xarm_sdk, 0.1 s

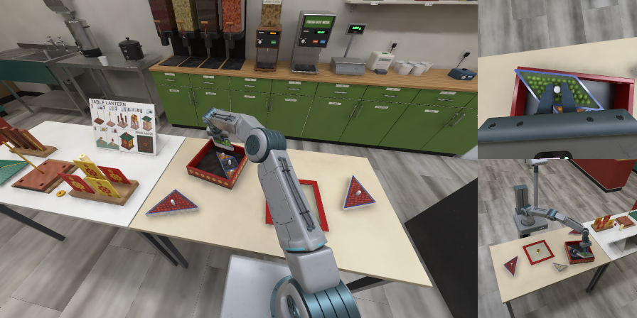R 730 385 972, 46 -1 -89, -4 -100 -1, 12. Base. Camera 4 164 1565, 70 12 -71, 17 -99 0
arm.set_servo_cartesian([729.9, 384.6, 972.1, -179.2, -27.3, -2.9])
arm.set_gripper_position(96)
base.move(0.0, 0.0, 0.0)

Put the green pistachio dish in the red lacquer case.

arm.set_servo_cartesian([728.7, 384.8, 965.4, -180.3, -28.0, -3.2])
arm.set_gripper_position(0)
